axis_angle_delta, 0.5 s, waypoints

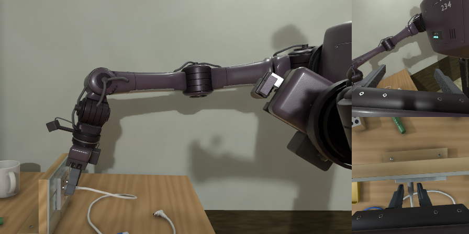R 668 -320 900, 23 -3 -97, -11 -99 0, 29. L 359 106 1175, -41 -91 -9, -81 40 -43, 110. Base. Camera 607 392 1213, -27 -95 -16, -96 27 8

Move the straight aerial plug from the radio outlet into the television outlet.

right position: -0.4 -0.1 1.0; rotation: 0.41 -0.91 -0.02 0.4; gripper: 5.4
left position: 0.0 0.0 0.0; rotation: 0.99 -0.11 -0.05 0.1
